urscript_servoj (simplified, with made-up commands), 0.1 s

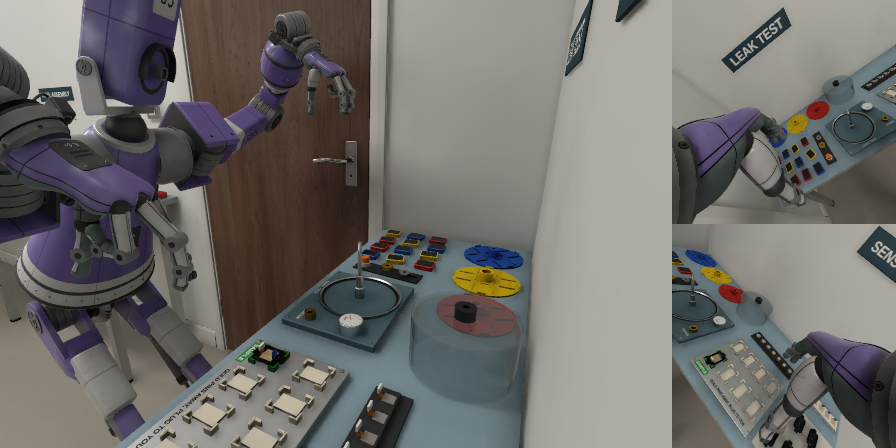R joints 97 65 -28 128 82 -96 33, 447 -230 1033, -1 0 -100, 94 35 0, 96, tips 15 -12 123, 24 105 124, 6 106 125, -10 40 67. L joints 77 105 8 113 110 -98 24, 332 386 1184, 0 0 -100, -100 0 0, 80, tips 15 2 124, 23 -92 126, 6 -96 125, -10 -40 66. Torso joints 329. Base. Camera 798 -422 1193, -46 83 -31, 88 48 -2
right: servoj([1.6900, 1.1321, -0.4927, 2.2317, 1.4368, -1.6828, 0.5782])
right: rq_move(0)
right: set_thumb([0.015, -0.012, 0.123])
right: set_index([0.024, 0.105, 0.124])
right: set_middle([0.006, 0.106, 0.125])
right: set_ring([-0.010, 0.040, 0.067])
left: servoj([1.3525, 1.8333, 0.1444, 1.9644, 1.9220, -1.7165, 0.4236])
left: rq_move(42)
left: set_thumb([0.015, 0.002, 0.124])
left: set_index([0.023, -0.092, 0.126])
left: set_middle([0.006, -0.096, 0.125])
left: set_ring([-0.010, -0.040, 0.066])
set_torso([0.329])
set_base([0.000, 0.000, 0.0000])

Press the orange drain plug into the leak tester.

right: servoj([1.6869, 1.1360, -0.4899, 2.2330, 1.4385, -1.6805, 0.5769])
right: set_index([0.023, 0.106, 0.124])
right: set_ring([-0.010, 0.040, 0.066])
left: servoj([1.6664, 1.7452, -0.1903, 2.0501, 1.8724, -1.7089, 0.3929])
left: rq_move(96)
left: set_thumb([0.015, -0.010, 0.124])
left: set_index([0.024, -0.081, 0.126])
left: set_middle([0.006, -0.084, 0.125])
left: set_ring([-0.010, -0.040, 0.067])
set_base([0.000, 0.000, -0.0001])
